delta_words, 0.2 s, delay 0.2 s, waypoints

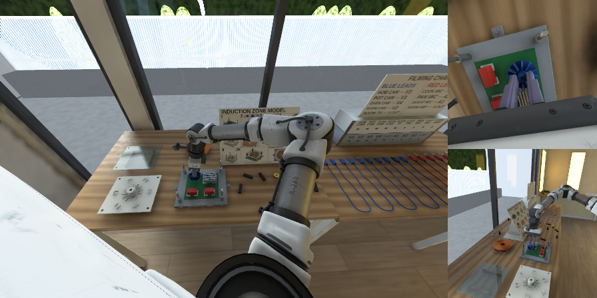R -137 554 440, -17 98 -2, -4 1 100, 16. Base. Camera 629, 0 68 73, 100 0 0

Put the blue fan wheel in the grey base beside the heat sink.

R left 4 down 4 near 6 close 16 B500500500
